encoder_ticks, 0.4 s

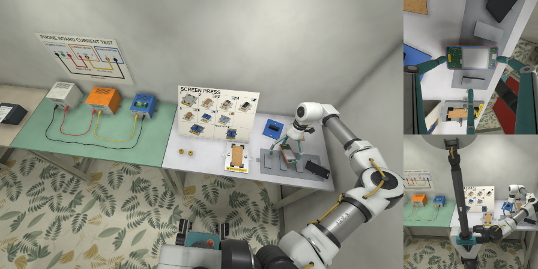R joints 110 55 -125 72 -68 85 29, 548 -386 61, -21 6 -98, -92 31 22, 126, tips 0 -74 199, 66 41 199, -49 29 201. Torso joints 335. Base. Camera 85 -4 994, 50 5 -87, 10 -100 -1
3304,2670,627,2862,1272,3021,2381,126,0,-74,199,66,41,199,-49,29,201,335,0,0,2048

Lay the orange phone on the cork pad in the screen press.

3324,2672,633,2896,1267,3022,2425,110,0,-62,200,55,26,201,-50,29,201,335,0,0,2048
